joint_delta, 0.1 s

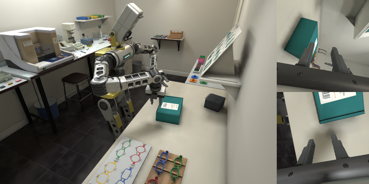R joints 86 62 -84 104 -79 84 -53, 429 -242 176, -2 26 -97, 100 9 0, 40. L joints 52 71 -99 133 -57 -35 24, 396 128 136, 78 -60 -17, 14 -11 98, 40. Torso joints 465. Base. Camera 693 -1082 736, -36 80 -48, 91 41 -2

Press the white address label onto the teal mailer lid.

done
